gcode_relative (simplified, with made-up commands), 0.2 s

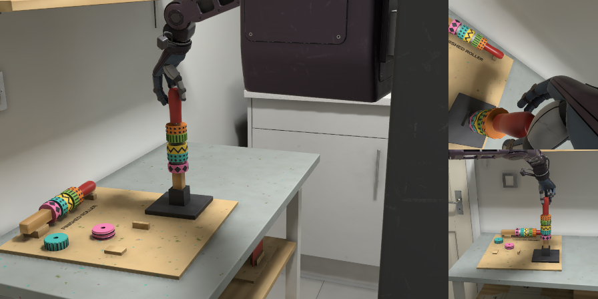R 572 -422 284, -27 -9 -96, 96 -15 -25, 44, tips 13 11 105, 20 68 106, 5 68 105, -8 34 55, -18 33 50. Base. Camera -188 607 541, 50 -82 -29, -86 -51 -2

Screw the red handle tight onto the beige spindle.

G91 G1 X-0.4 Y0.7 Z-0.4 A-5.9 B0.4 C23.3 S43.7
